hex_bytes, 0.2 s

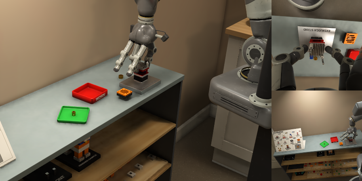R 62 669 1543, -2 100 -2, -59 -3 -81, 50, tips 0 -38 176, 30 125 157, 0 35 178, -30 125 157. Camera 757, 3 45 89, 100 -6 0

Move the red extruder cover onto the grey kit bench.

801801812800800800AC6800800800800800800800800800800800800
